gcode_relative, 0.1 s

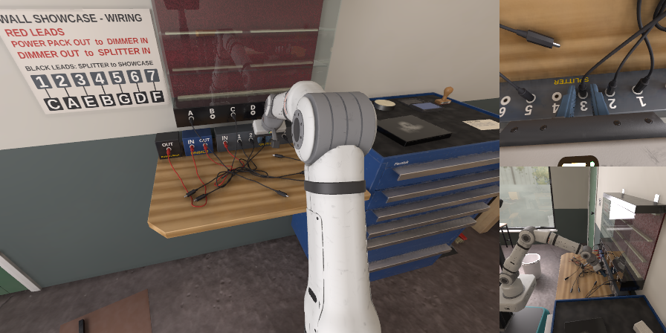R 771 0 50, 58 7 -81, -12 99 0, 23. Base. Camera 11 140 480, 80 -9 -59, -11 -99 0

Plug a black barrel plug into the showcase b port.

G91 G1 X-4.0 Y-0.4 Z4.6
